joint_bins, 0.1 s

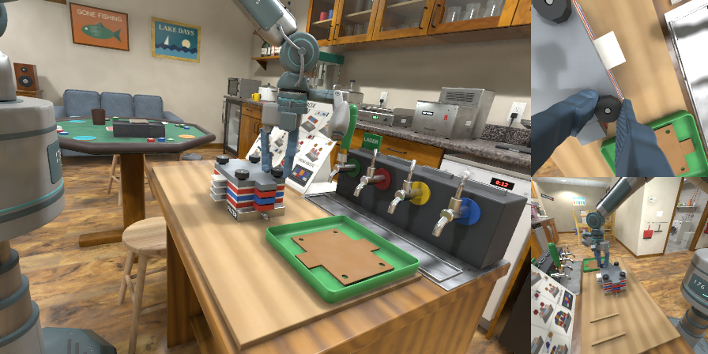R joints 30 55 76 0 49 104, 609 -339 117, 1 0 -100, 71 -70 0, 28. Torso joints 258. Camera 228 -828 295, 53 79 -30, 84 -53 10

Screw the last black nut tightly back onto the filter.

128 128 128 128 128 128 118 128
